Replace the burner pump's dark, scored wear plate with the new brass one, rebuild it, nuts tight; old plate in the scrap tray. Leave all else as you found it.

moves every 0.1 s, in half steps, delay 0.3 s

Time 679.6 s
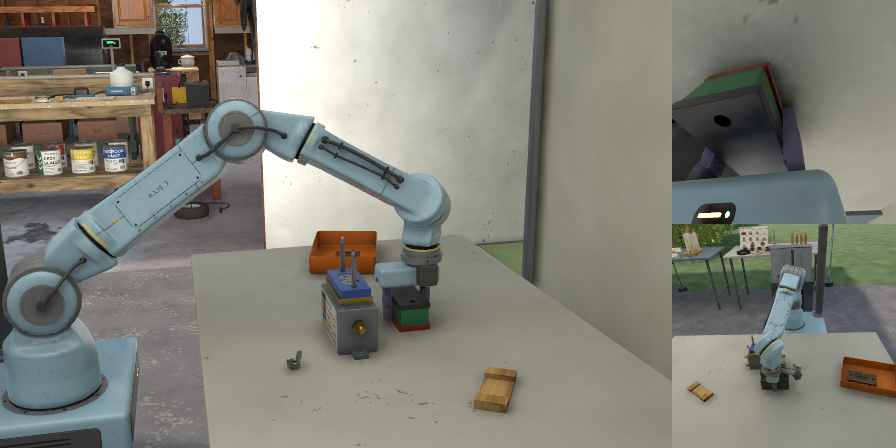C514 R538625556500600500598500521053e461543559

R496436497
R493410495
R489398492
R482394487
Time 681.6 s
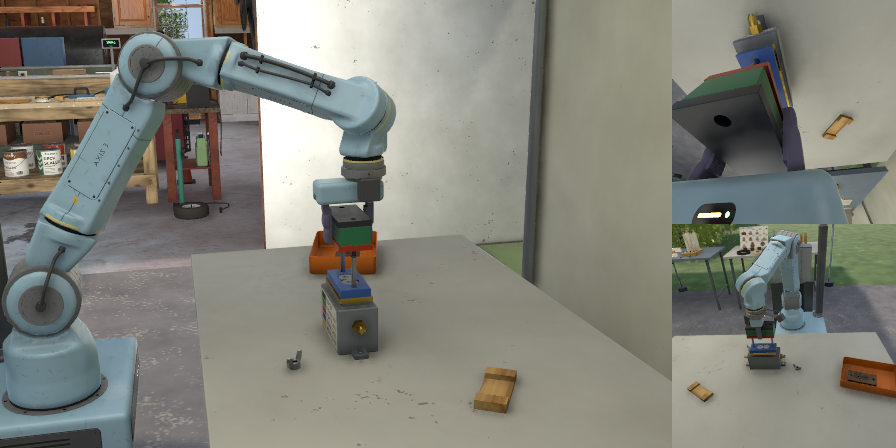C514 R513584537501600500598499521053e433516548

R498496500499500504500
R498498500
R498502500
R498504500
R498504500
R498504500
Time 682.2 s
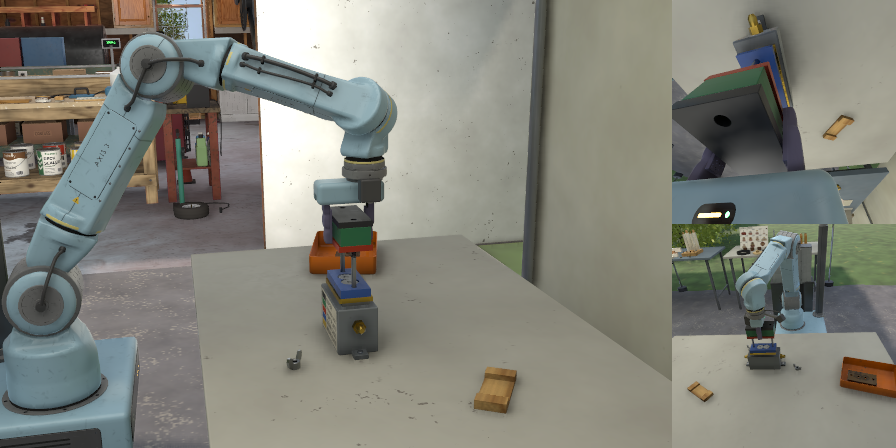C514 R513584537500600500598500521053e433516548

R498504500
R498504500
R498504500
R498504500
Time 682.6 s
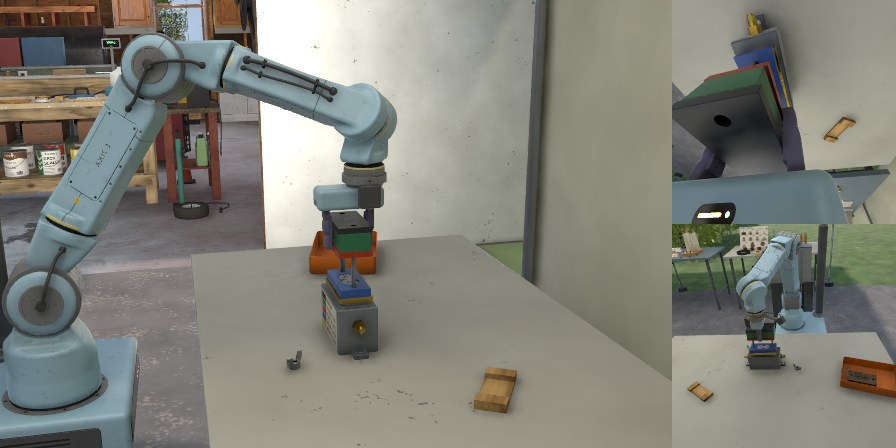C514 R513587537500600500598500521053e434516548

R500504500
R500504500
R498504500
R498504500
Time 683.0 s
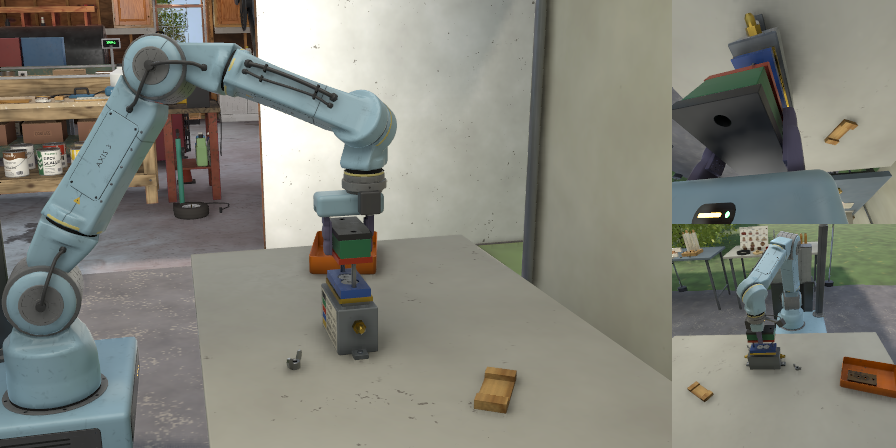C514 R513589537500600500598500521053e434516548

R498502500
R498504500
R498504500
R498504500
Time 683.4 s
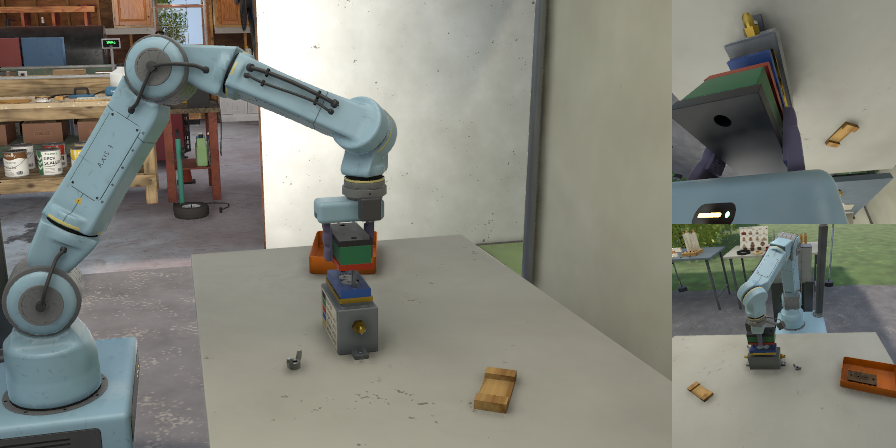C514 R513592537500600500598500521053e435517548

R498502500
R500504500
R500504500
R498504500
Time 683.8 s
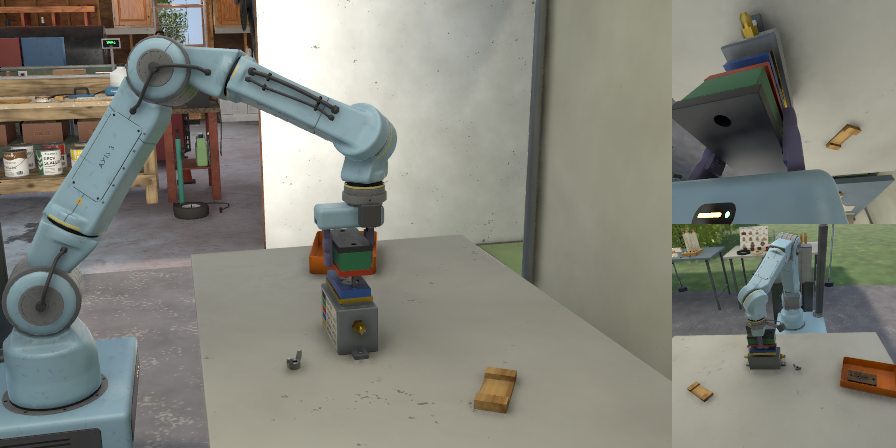C514 R513594537500600500598500521053e436517548

R498504500
R498504500
R500492500
R500492500
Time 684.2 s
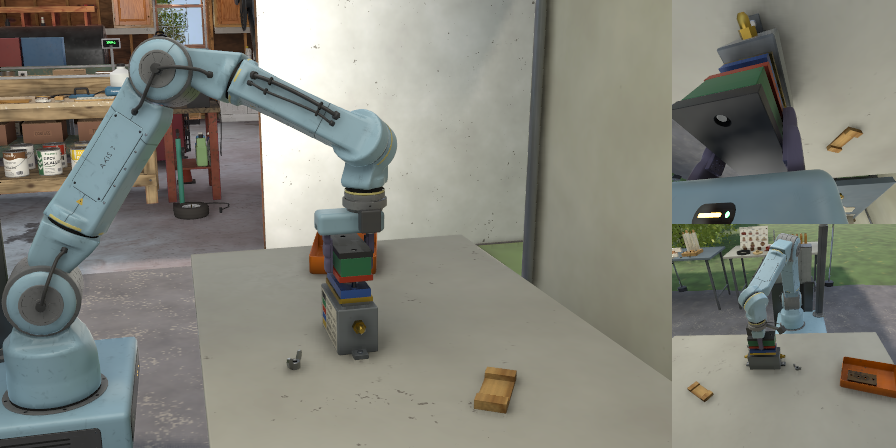C514 R513596537500600500598500521053e436518548

hold
hold
hold
hold
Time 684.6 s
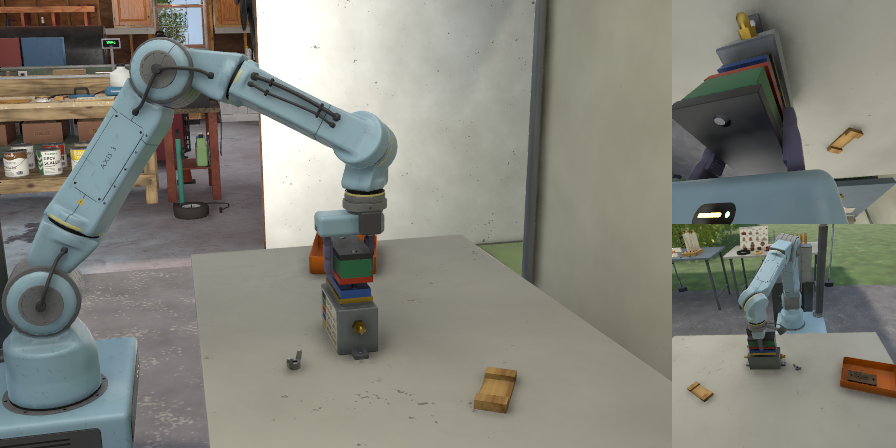C514 R513597537500600500598500521053e436518549

R496494497
R494496497
R498496502
R501496504
hold
R498492500
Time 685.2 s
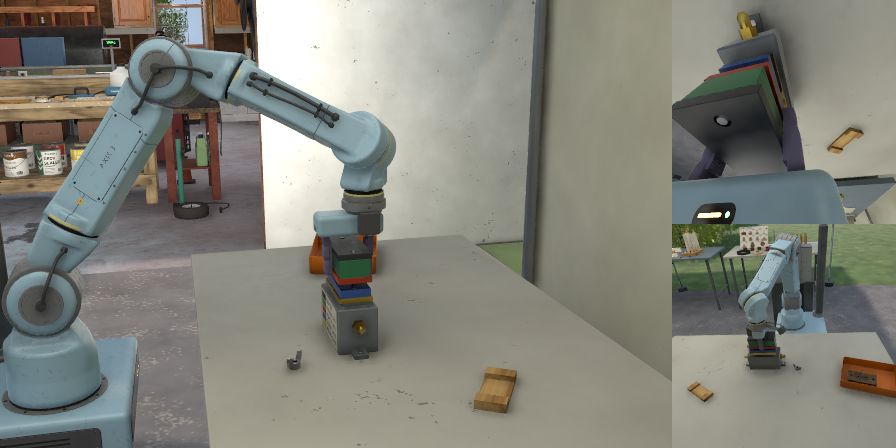C514 R513597537500600500598500521053e436518548

R498492498
hold
hold
hold
hold
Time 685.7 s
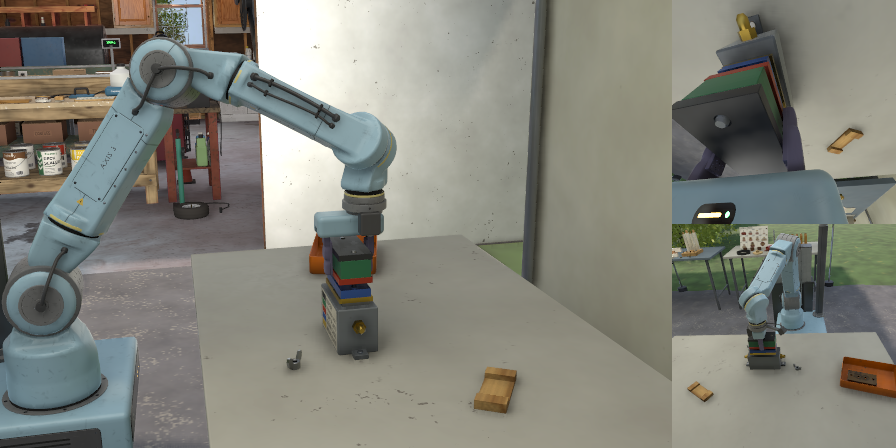C514 R513597537500600500598500521053e436518549

hold
R496492499
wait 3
R498498500
R498504500
R498506500
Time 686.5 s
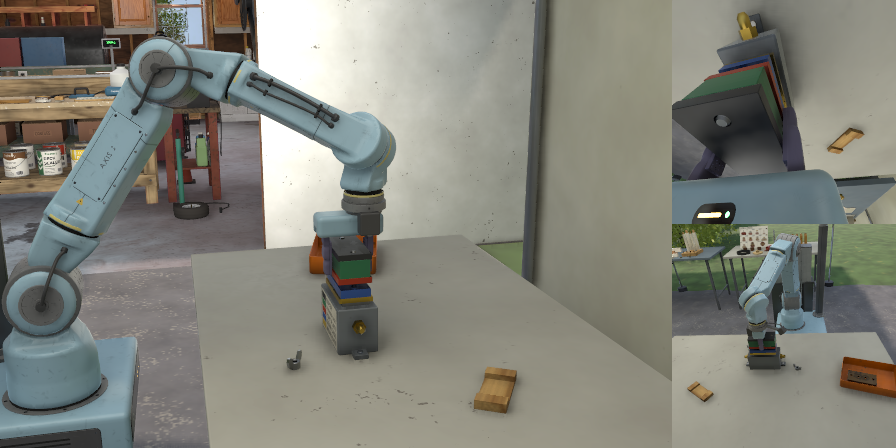C514 R513597537500600500598500521053e436518549

R498504500
R498500500
hold
hold
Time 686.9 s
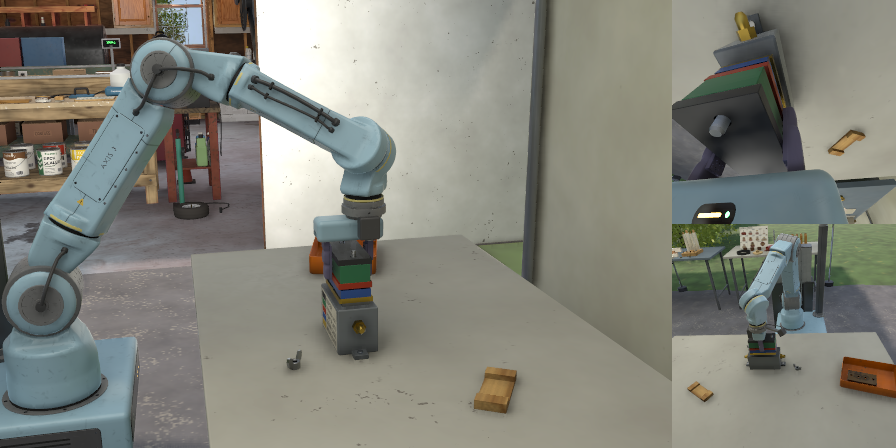C514 R513599537500600500598500521053e437518549

R500492500
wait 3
R498500500500500500511
hold
hold
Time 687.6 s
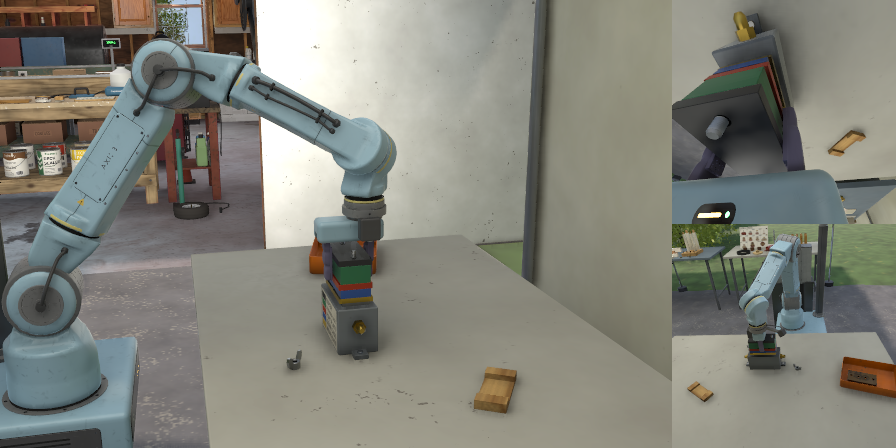C514 R513599537500600500598500521053e437518549

hold
hold
hold
hold
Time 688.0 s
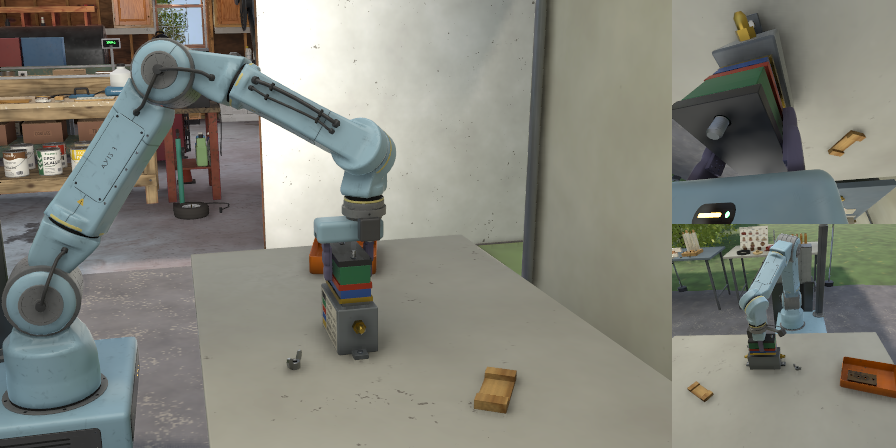C514 R513599537500600500598500521056e437518549

hold
R500496500
R504488503
R506474503
R504452501
R501434504
